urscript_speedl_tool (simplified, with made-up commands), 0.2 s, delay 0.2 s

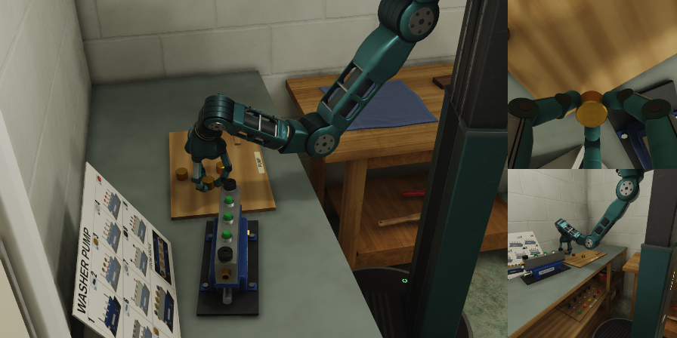R -129 844 1149, 0 100 0, 56 0 -83, 27, tips 0 -23 152, 19 11 152, -18 10 152. Base. Camera 934, -1 57 82, 100 2 0

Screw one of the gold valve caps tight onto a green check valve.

speedl(in_tool([-0.049, 0.107, -0.153, 0.08, -0.20, -0.42]), a=5)
rq_move(233)
set_thumb([0.000, 0.000, 0.000])
set_index([0.000, 0.000, 0.000])
set_middle([0.000, 0.000, 0.000])
set_base([0.000, 0.000, 0.00])
